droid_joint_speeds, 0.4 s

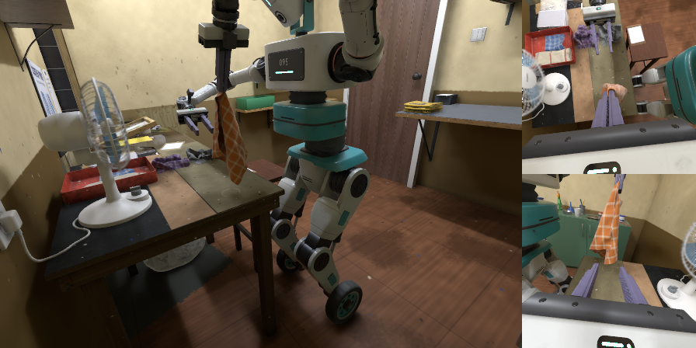R joints 54 79 -73 100 157 -64 -101, 394 -208 932, 1 95 -32, 100 0 2, 50. L joints 123 31 -95 103 128 -73 -17, 388 1 1100, 0 -40 -92, -100 -1 0, 2. Torso joints 322. Base. Camera 707 748 1134, -47 -80 -38, -85 53 -6

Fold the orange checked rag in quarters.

[-0.08, -0.08, -0.02, -0.13, 0.10, -0.08, -0.12, 0.61, 0.00, -0.01, 0.00, -0.01, 0.00, -0.01, 0.00, 0.98, 0.000, 0.000, 0.000, 0.000]
